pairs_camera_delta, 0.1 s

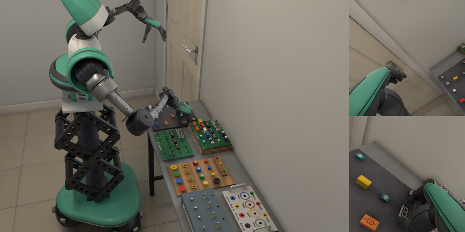R 54 23 1843, -2 80 59, 96 -15 24, 12, tips 15 29 124, 15 66 125, 6 45 63, -10 43 56, -22 42 51. L -113 -425 1816, -2 81 59, -96 14 -23, 96, tips 15 12 123, 21 -106 124, 4 -106 125, -13 -107 122, -28 -104 102. Base. Camera 1119, 2 -81 -59

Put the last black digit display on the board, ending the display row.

R: position x=+0 y=-10 z=-11 rotation rx=-0.1 ry=-0.1 rz=+0.1 grip=-12 thumb thumb_x=+1 thumb_y=+10 thumb_z=-3 index index_x=+1 index_y=-9 index_z=-2 middle middle_x=+0 middle_y=-1 middle_z=+1 ring ring_x=+0 ring_y=+0 ring_z=+0 little little_x=+0 little_y=+0 little_z=+0 | L: position x=+1 y=+0 z=+0 | base forward=+0 left=+0 turn_left=+0.0
